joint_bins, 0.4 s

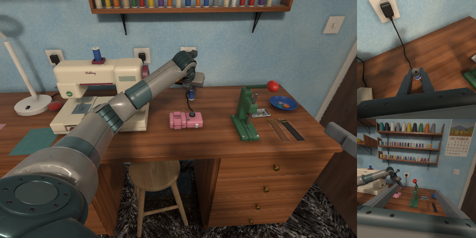R joints 39 19 -18 137 -131 69 14, 583 -18 325, 61 79 -7, 79 -62 -5, 128. L joints 53 50 -33 85 -143 83 39, 779 558 108, 57 27 -78, 43 -90 0, 25. Torso joints 594. Camera 120 59 573, 59 53 -61, 66 -75 0

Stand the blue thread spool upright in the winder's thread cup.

128 128 128 128 128 128 128 255 98 156 142 189 138 150 167 0 128
